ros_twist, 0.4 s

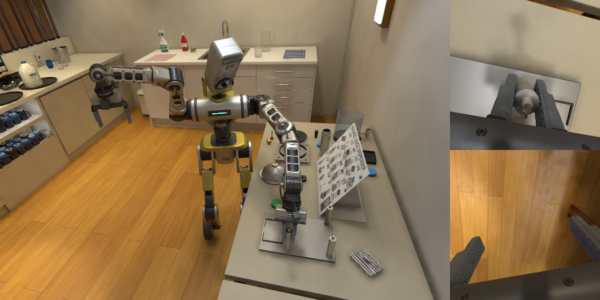R 345 -429 461, 0 0 -100, -10 100 0, 110. L 689 245 94, 33 -9 -94, -26 -97 0, 23. Base. Camera 1343 65 941, -83 -4 -55, 1 100 -8

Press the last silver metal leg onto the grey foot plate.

right_twist: {linear: {x: 0.000, y: 0.000, z: 0.000}, angular: {x: 0.00, y: 0.00, z: 0.00}}
right_gripper: {position: 0.110}
left_twist: {linear: {x: 0.000, y: -0.001, z: -0.045}, angular: {x: 0.00, y: 0.00, z: 0.00}}
left_gripper: {position: 0.000}
cmd_vel: {linear: {x: 0.000, y: 0.000}, angular: {z: 0.000}}
